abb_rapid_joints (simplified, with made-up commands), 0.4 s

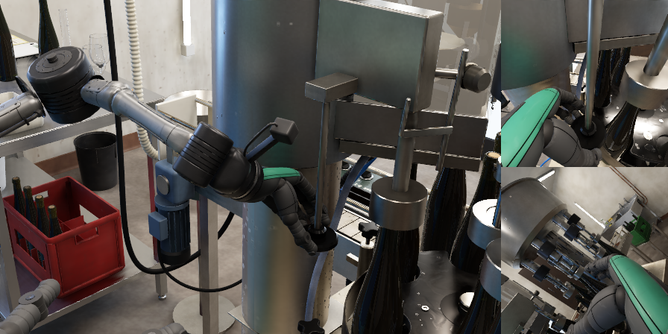R joints 39 10 19 136 46 -83 83, 455 -207 1392, 49 87 6, 87 -49 5, 96, tips 15 -12 123, 21 106 124, 4 106 125, -13 107 122, -28 104 102. L joints 120 36 -110 89 -118 85 -40, 639 208 1205, 57 -15 -81, -26 -96 0, 57, tips 15 -10 124, 21 -83 126, 4 -82 126, -12 -78 122, -27 -79 109. Torso joints 330. Camera 563 -542 1680, -2 89 -45, 100 3 1
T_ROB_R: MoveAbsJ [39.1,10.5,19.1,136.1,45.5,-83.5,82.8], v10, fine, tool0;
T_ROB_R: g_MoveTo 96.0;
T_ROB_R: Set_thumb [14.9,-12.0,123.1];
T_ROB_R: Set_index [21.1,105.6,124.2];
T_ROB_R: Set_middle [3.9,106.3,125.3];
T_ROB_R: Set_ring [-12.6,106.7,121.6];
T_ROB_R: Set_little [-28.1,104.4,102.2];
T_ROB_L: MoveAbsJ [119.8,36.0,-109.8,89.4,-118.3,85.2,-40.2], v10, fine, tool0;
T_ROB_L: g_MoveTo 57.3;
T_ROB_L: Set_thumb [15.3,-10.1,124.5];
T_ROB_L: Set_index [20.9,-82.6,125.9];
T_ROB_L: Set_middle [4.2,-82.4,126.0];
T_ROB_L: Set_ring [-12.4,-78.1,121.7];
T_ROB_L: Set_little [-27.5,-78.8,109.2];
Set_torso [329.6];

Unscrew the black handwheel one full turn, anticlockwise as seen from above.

T_ROB_R: MoveAbsJ [39.1,10.5,19.0,136.1,45.4,-83.4,82.8], v10, fine, tool0;
T_ROB_L: MoveAbsJ [119.7,35.8,-109.8,89.1,-118.2,85.4,-40.0], v10, fine, tool0;
T_ROB_L: g_MoveTo 39.8;
T_ROB_L: Set_thumb [17.3,-44.6,117.5];
T_ROB_L: Set_index [20.1,-67.7,123.9];
T_ROB_L: Set_middle [4.3,-74.2,123.9];
T_ROB_L: Set_ring [-12.5,-78.4,121.7];
T_ROB_L: Set_little [-27.4,-80.3,109.5];
